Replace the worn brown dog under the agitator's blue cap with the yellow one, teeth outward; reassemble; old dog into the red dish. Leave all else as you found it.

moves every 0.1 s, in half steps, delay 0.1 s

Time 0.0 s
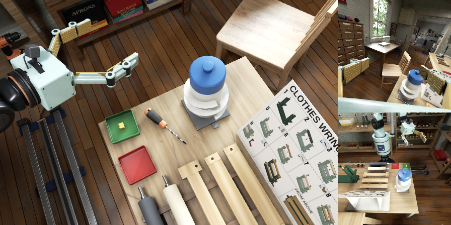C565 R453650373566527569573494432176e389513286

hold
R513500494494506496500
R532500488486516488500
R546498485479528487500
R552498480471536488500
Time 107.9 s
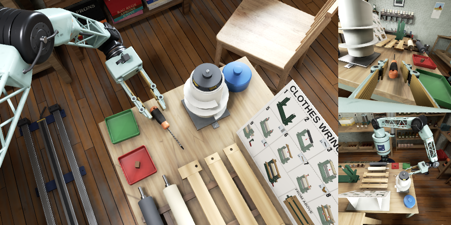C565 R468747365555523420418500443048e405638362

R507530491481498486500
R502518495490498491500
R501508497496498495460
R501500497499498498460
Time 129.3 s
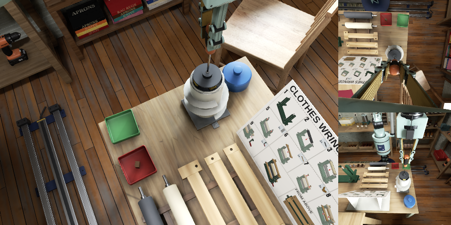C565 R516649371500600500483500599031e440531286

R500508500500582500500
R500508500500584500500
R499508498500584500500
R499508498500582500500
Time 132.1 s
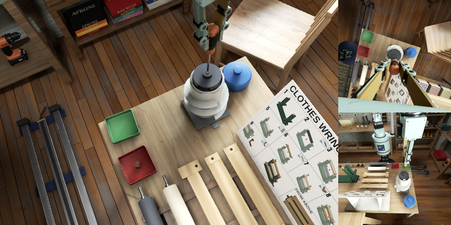C565 R516648370500600500572500569031e440531286

R501500502500420500500
R501500502500420500500
R500500500500420500500
R500500500500420500500
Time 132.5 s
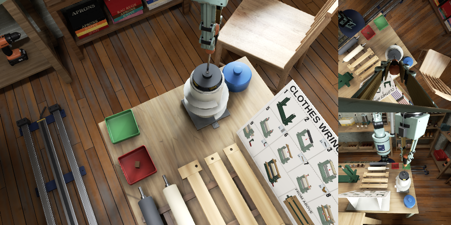C565 R516648371500600500519500598031e440531286

R500500500500420500500
R501500502500420500500
R501500502500418500500
R500498500500420500500
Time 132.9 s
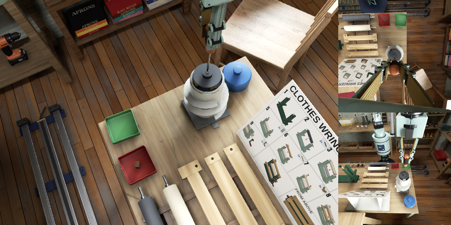C565 R516648371500600500466500594031e440531286

R498500501499420498500
R498500501499420498500
R498500501500420500500
R500498500500420500500
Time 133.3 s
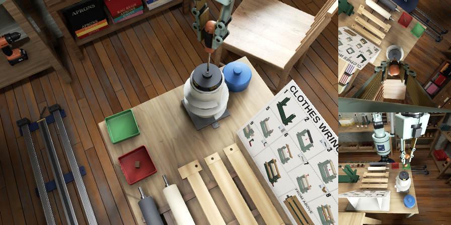C565 R516648371500600500418500557031e440531286

R500500500500420500500
R500500500500420500500
R500500500500420500500
R498498501500418500500
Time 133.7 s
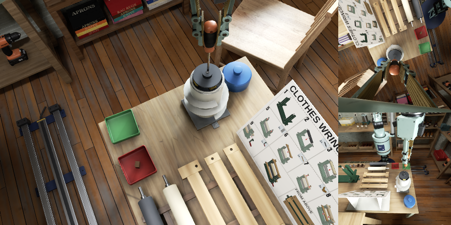C565 R516648371500600500400500499031e440531286

R498500501500418500500
R500500500500420500500
R499500498500420500500
R499498498500420500500
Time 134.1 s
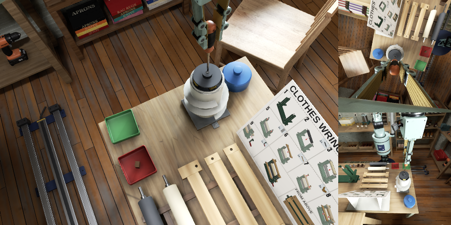C565 R515648371500600500424500435031e440531286

R500502500500430500500
R500508500500460500500
R500514500500498500500
R500508500500540500500
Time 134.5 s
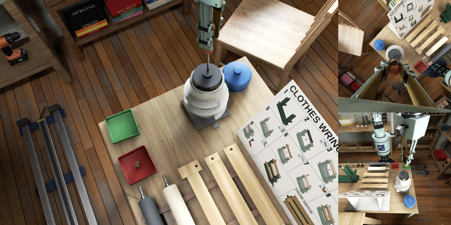C565 R515649371500600500455500411031e440531286

R500506500500570500500
R501506502500582500500
R501506502500584500500
R501506502500582500500
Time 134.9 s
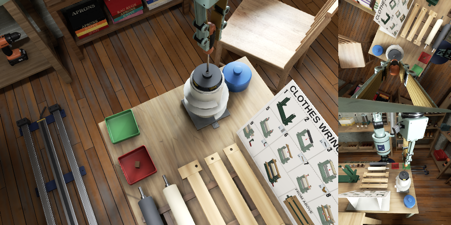C565 R515649371500600500418500443031e440532286

R500506500500582500500
R502506499500582500500
R502506499500582500500
R502506499500582500500
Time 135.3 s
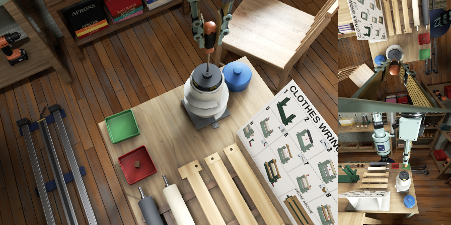C565 R516649371500600500400500501031e440532286

R500506500500584500500
R500506500500584500500
R500506500500582500500
R500506500500582500500
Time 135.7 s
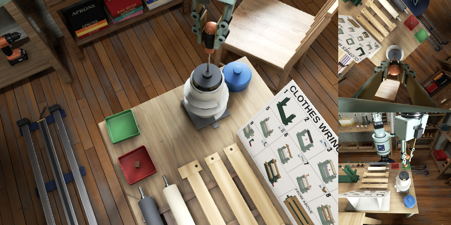C565 R516649371500600500419500559031e440531286

R502506499500582500500
R502506499500582500500
R499506498500584500500
R499506498500582500500
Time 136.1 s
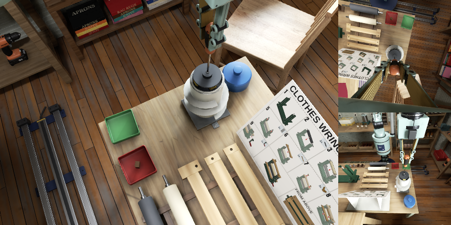C565 R516649371500600500461500592031e440532286

R499506498500582500500
R500506500500582500500
R500506500500584500500
R500506500500584500500
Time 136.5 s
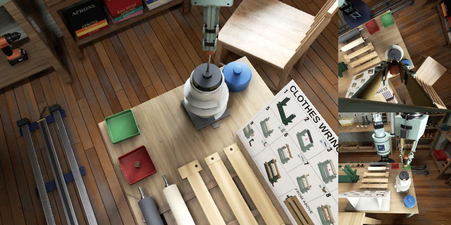C565 R516649370500600500521500598031e440531286

R499506498500582500500
R499506498500582500500
R499506498500582500500
R500506500500582500500
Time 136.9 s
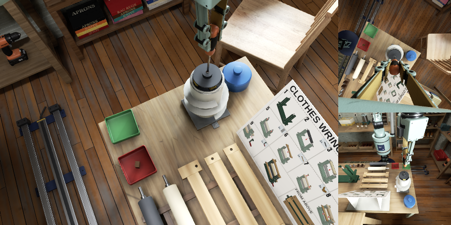C565 R516649370500600500579500561031e440531286

R500506500500582500500
R498506501500582500500
R497506499502582499500
R498506501502584499500
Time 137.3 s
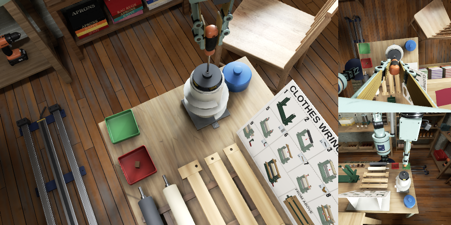C565 R516649370500600500599500513031e440531286

R500506500500584500500
R501506502501566502500
R500506500502534499500
hold
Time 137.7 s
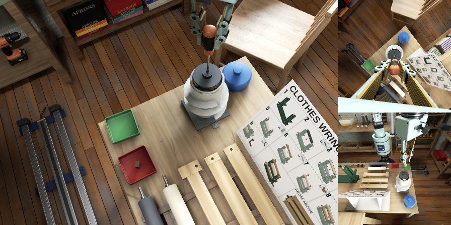C565 R515649370500600500589500454031e440531286

R500506500500502500500
hold
hold
R500498500
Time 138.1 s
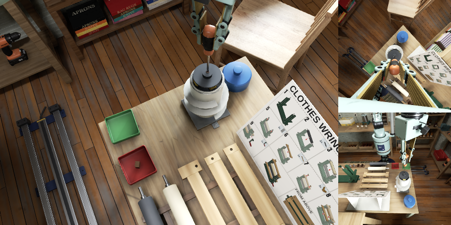C565 R515649370500600500588500453031e440531286

R500492500500496500500
R500492500500468500500
R500494500500436500500
R501500502500420500500
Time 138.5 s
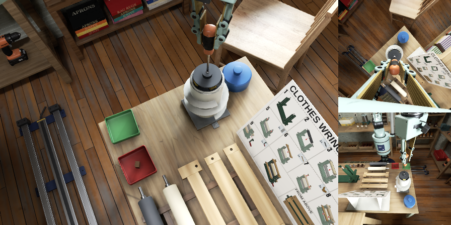C565 R515648370500600500595500469031e440531286

R500500500500418500500
R500500500500420500500
R500498500500420500500
R500500500500420500500
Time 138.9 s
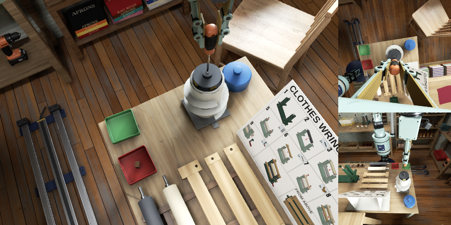C565 R515648370500600500595500530031e440531286

R500500500500420500500
R501500502500420500500
R501498502500420500500
R500500500500420500500
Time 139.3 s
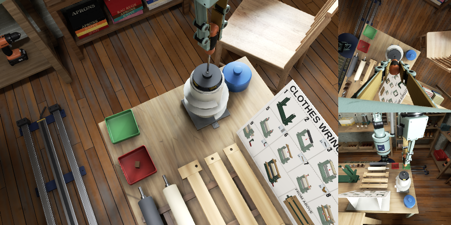C565 R516648371500600500561500579031e440531286

R500500500500420500500
R500500500500420500500
R500498500500420500500
R500500500500420500500
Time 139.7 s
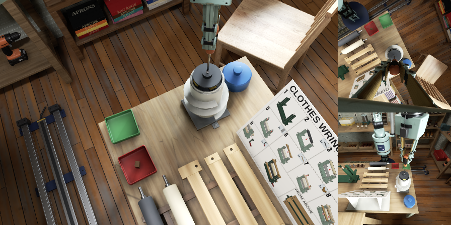C565 R516648371500600500504500600031e440531286

R500500500500420500500
R501500502500420500500
R500498500500420500500
R500500500500420500500
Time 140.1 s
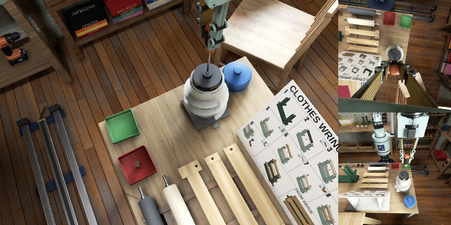C565 R516648371500600500445500584031e440531286

R500500500500420500500
R500500500499420498500
R498500501499418498500
R498500501500418500500
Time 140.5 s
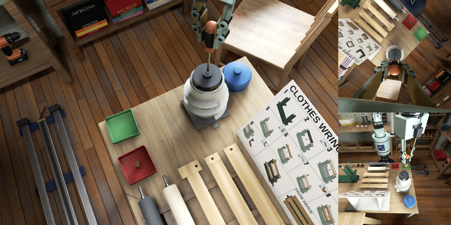C565 R516648371500600500410500544031e440531286

R500500500500420500500
R500500500500420500500
R498498501500420500500
R498498501500420500500
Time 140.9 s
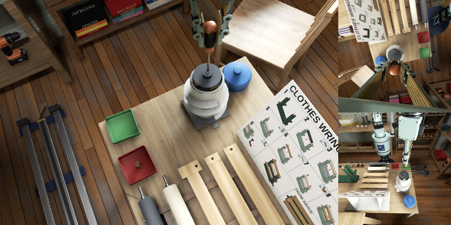C565 R515648371500600500403500476031e440531286

R499500498500420500500
R499500498500420500500
R500500500500420500500
R500500500500428500500
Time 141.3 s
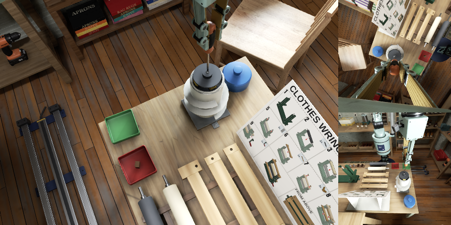C565 R515648371500600500434500425031e440531286

R500508500500460500500
R500512500500498500500
R500510500500540500500
R500506500500570500500
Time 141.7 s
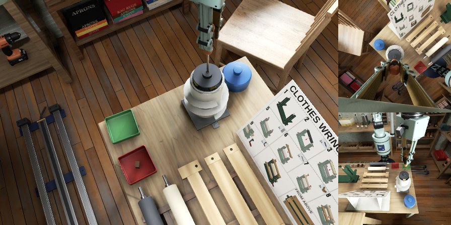C565 R515649371500600500450500413031e440531286

R500506500500580500500
R500506500500582500500
R500506500500582500500
R501506502500582500500
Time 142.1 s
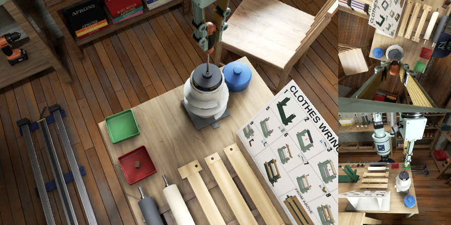C565 R515649371500600500410500456031e440531286

R501506502500584500500
R502506499500584500500
R502506499500582500500
R502506499500582500500
